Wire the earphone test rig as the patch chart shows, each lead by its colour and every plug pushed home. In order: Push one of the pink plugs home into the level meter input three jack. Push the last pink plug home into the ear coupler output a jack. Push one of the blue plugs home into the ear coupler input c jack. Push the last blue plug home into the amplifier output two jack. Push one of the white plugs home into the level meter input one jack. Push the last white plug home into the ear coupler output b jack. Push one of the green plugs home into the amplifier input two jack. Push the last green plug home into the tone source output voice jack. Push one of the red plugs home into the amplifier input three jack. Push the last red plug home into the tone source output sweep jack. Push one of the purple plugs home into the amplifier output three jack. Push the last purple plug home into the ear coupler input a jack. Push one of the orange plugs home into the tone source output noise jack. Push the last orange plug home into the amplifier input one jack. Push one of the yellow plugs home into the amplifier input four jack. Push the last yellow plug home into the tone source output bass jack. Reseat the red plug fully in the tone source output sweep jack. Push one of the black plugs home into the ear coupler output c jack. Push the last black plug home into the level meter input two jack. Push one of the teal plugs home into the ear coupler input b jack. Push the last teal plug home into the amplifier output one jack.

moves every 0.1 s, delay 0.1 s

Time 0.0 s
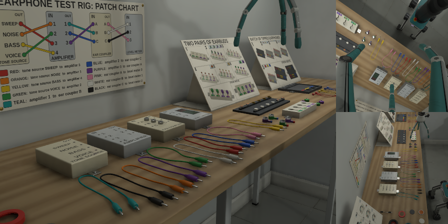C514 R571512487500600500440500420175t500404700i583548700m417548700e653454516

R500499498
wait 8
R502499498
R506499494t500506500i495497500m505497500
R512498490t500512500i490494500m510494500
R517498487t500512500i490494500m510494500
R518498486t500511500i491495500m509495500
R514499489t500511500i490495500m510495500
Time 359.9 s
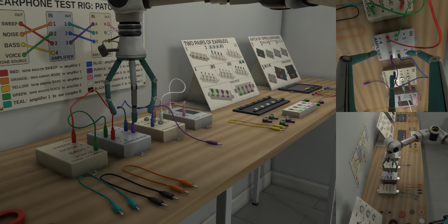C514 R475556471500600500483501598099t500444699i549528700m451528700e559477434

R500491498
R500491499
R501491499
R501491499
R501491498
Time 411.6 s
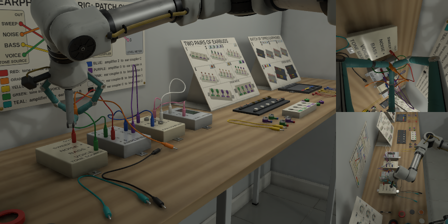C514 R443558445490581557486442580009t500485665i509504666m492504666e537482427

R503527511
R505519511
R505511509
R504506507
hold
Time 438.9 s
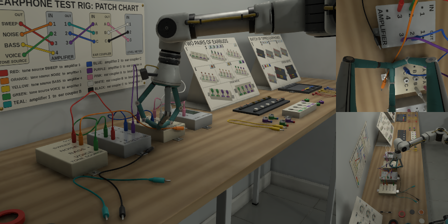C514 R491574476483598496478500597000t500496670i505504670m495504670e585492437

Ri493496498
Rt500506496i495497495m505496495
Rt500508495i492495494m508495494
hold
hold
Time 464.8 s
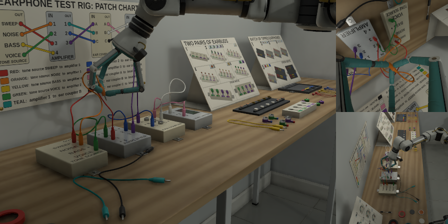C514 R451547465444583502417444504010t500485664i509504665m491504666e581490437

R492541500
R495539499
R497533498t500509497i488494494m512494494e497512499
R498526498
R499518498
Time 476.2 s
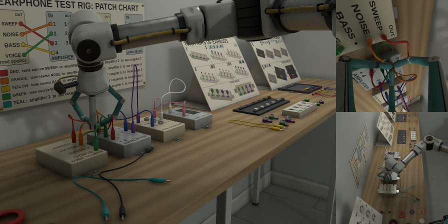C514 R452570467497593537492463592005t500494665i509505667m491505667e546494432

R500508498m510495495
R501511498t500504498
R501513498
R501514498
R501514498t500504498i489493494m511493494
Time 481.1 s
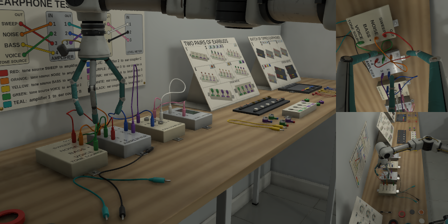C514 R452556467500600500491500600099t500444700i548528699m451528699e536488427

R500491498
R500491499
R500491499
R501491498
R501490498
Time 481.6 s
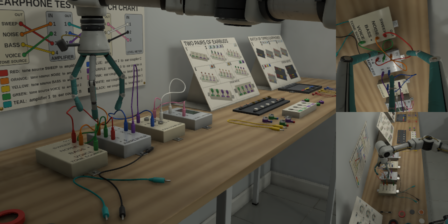C514 R452553467500600500491500600099t500444700i548528699m451528699e536486427

R501490498
R501490498
R500491498
R500491498
R500491498
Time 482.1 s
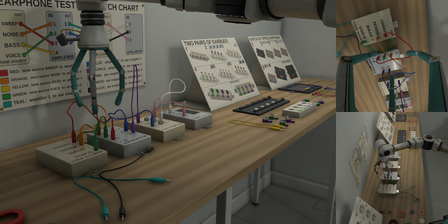C514 R452550467500600500491500600099t500444700i548528699m451528699e536485427

hold
R500495498
hold
hold
hold
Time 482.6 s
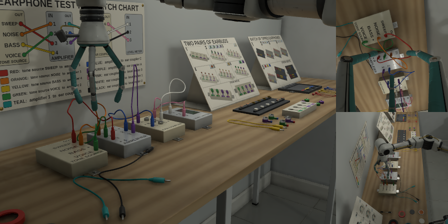C514 R452548467500600500491500600099t500444700i548528699m451528699e535484427

R501494499
R501488499
R501478498
R501469498e494484494
R501462498
R501461498
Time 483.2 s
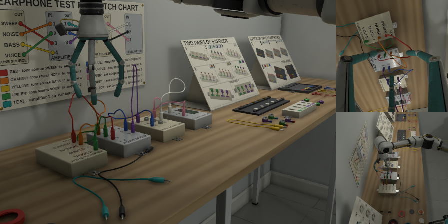C514 R452543467500600500491500600099t500444700i548528699m451528699e535482426

R500466498
R500475498
R500483499
Ri503508500
Ri504511500
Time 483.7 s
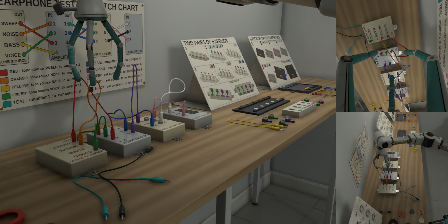C514 R452532466501600499490501600095t500444700i546520700m451528699e532476424

Ri505513499
Ri505514499
Ri505515498
Ri506516498
Ri506516498 B500494500
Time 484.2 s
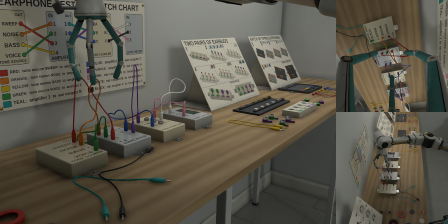C514 R452532466502600499490501599095t500444700i546522700m451528699e532476423

Ri507517498 B500482500
Ri507517498 B500468500
Ri507518498 B500455500
Ri506521498 B500445500
Ri503526498 B500439500
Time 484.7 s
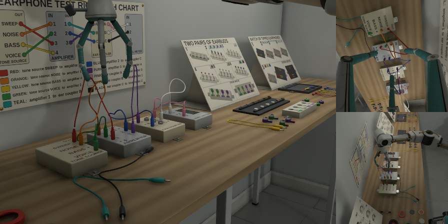C514 R460533474504600498488502599098t500444700i551517700m452528699e539476432

Ri499532497 B500436500
Ri489545499 B500436499
Ri481555499 B500439499
Ri479555499 B500446499
Ri496492501 B500455500
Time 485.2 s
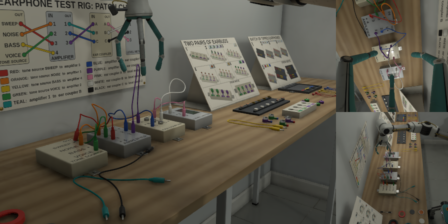C514 R483530503503600500488500599107t500444700i550548697m452528699e559475457

Ri499480503 B499468500
Ri499483502 B500482500
R495495490i500491501
hold
hold
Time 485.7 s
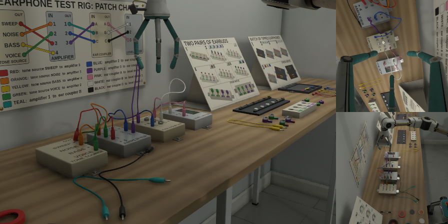C514 R489531512500600500491500600099t500444700i548529700m452528699e569475468

hold
hold
hold
hold
hold
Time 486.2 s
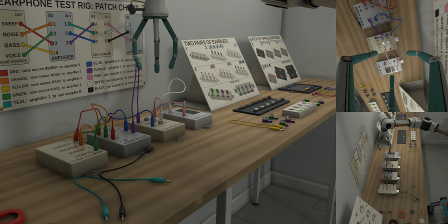C514 R489531512500600500491500600098t500444700i549528700m452528699e570475469

hold
hold
R507498498500499500500t500504500i496498500m504498501
R514498499499497500500t500510500i491495500m509495501
R527497500499494499500t500511500i490494500m511494500
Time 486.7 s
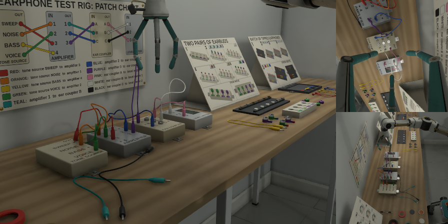C514 R490531512500600500491500600094t500447700i546527700m454526700e570475469

R539497500498491499500t500512491i490494492m510494490
R552496501497488498500t500512478i490494480m511494477
R562496501496486498500t500512470i490494471m510494471
R568495501495484498500t500511478i491495477m508495479
R571496501495484497500t500511490i491495488m508495490e558505515
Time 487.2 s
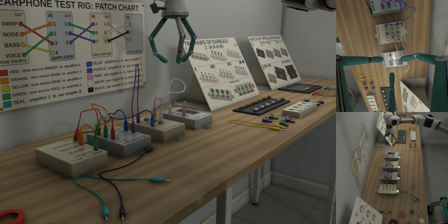C514 R507530513502600497477503597048t500469672i527516674m474515673e586477476

R571495501495483497500t500510498i491495497m508496498e559501510
R571495501495484497500t500505500i495497500m505498500e558494506
R571495501495484497500t500505500i496497500m504498500e557495503
R571497501495484497500t500502499i497498499m503498499
R568503501495484497500t500508496i491495495m509494495
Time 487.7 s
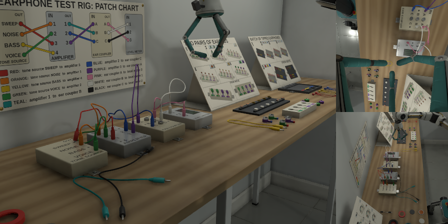C514 R536529514506599492456510589026t500481667i517510667m483510667e611476480

R564509501495485498500t500502499i498499499m502499499
R558520500496486498500t500506498i494497498m506497498
R552529500496488498500t500497503i504502503m496502503
R546539500497489498500
R542545500497490498500
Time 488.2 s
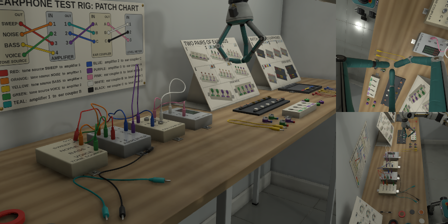C514 R560535514511599488440516579016t500485666i513507666m488507666e631481480

R540549500498491498500
R540550500498491498500e531515493
R540551500498491498500
R539550500498491499500
R536546500498492499500
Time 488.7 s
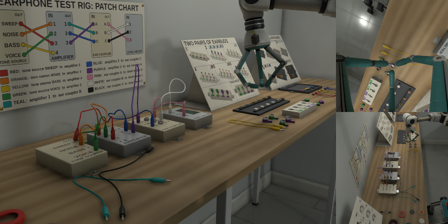C514 R576555515515598487431520570022t500483668i515509667m485508667e644488478

R531540500498493499500
R524530499499494499500
R517521499
R510512499500497500500
hold
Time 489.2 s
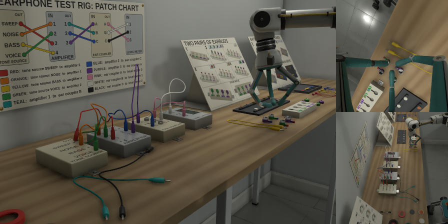C514 R587569515517597486426522563022t500483668i515509667m485508667e651492475

hold
R500499498500500500500
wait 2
R501501497
R501505494500499500500
R501511490
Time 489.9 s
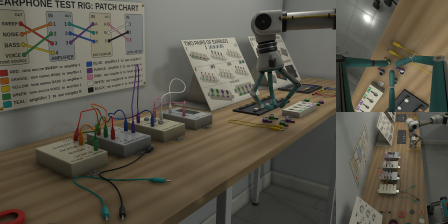C514 R587570515517597486425522563022t500483668i515509667m485508667e653493475

R502517487500498500500
R502522484500498500500
R502524483500497500500
R502524485
R501522488500498500500
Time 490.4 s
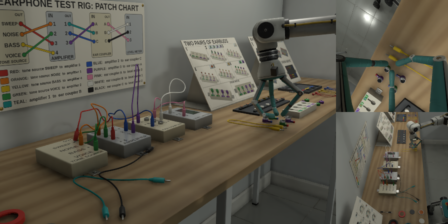C514 R588577511518597486424523561022t500483668i515509667m485508667e654494474

R501517492
R500513495
R500508497
R500506498
hold
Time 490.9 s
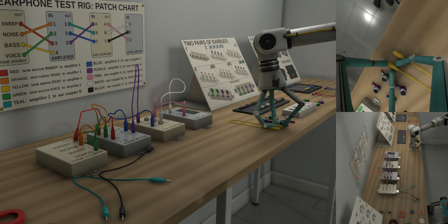C514 R588584508518597486423523559022t500483667i515509667m485508667e655496474

Rt500500501
hold
hold
Rt500499501i497499501m503499501
Ri496498501m504498501
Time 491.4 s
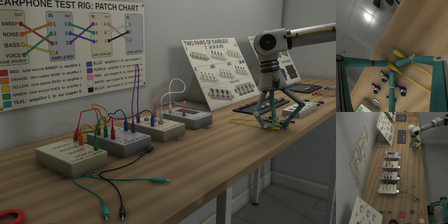C514 R588584508518597486423522559022t500482667i515508667m485508667e655496474

Rm504498500
Ri496498500m504498500
Ri496498500m504498500
Ri496498500m504498500
Rt500503499i497499499m503499499
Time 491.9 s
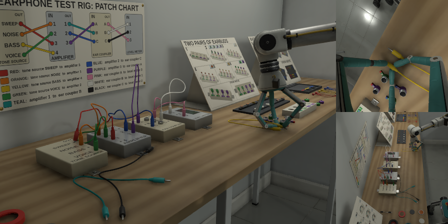C514 R588585508518597487423522559015t500480667i510505667m490505667e655496474

Rt500506498i495498497m505498497
Rt500506497i494497496m506497496
Rt500506497i493497496m507497496
Rt500507497i493496496m507496496
hold
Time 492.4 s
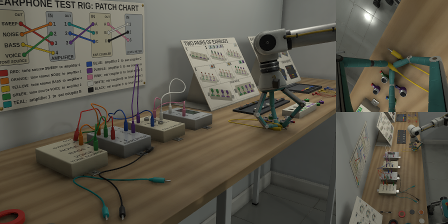C514 R588585508518597486423522559013t500482665i510505666m491505666e655496474

Rt500507498i492496496m508496496
Rt500508497i491495495m509495495
hold
hold
R500499499t500508497i489494494m510494494
